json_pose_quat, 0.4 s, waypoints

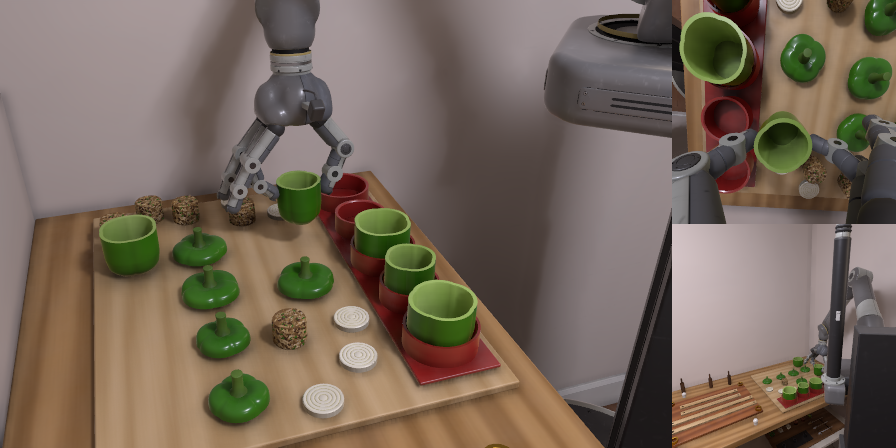R 494 214 106, -8 12 -99, 71 71 3, 61, tips 0 -44 170, 30 107 170, 0 40 169, -30 107 170. Base. Camera 62 1021 569, 36 -79 -50, -91 -41 -1
{"arm": {"position": [0.494, 0.214, 0.106], "rotation": [0.058, -0.381, -0.922, -0.038], "gripper": 0.061, "thumb": [0.000, -0.044, 0.170], "index": [0.030, 0.107, 0.170], "middle": [0.000, 0.040, 0.169], "ring": [-0.030, 0.107, 0.170]}, "base": [0.000, 0.000, 0.000]}

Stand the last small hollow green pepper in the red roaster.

{"arm": {"position": [0.434, 0.164, 0.125], "rotation": [0.060, -0.381, -0.922, -0.038], "gripper": 0.046, "thumb": [0.000, -0.041, 0.169], "middle": [0.000, 0.034, 0.168]}}
